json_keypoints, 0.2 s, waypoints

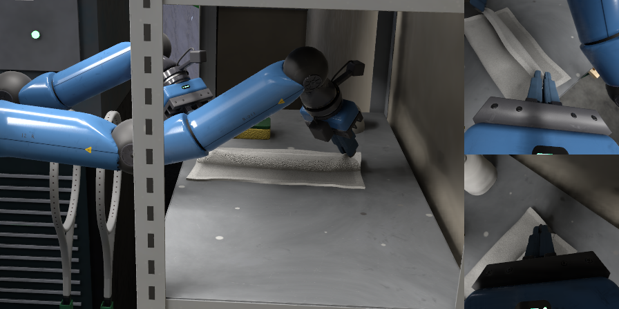R 692 -647 1427, 64 6 -76, 9 -100 0, 4. L 510 -459 1428, 3 -75 -66, -100 2 -6, 7. Camera -360 -1473 1885, 64 69 -34, 74 -67 2
{"right": {"points": [614.7, -653.9, 1518.5, 691.0, -635.1, 1426.9, 693.0, -659.2, 1426.9]}, "left": {"points": [507.0, -368.5, 1506.9, 496.8, -458.5, 1427.0, 524.0, -458.9, 1428.6]}}

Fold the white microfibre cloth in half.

{"right": {"points": [601.8, -667.4, 1501.3, 678.9, -649.3, 1410.4, 680.8, -672.8, 1410.4]}, "left": {"points": [493.3, -382.5, 1489.7, 483.4, -472.3, 1409.5, 510.8, -472.6, 1411.2]}}
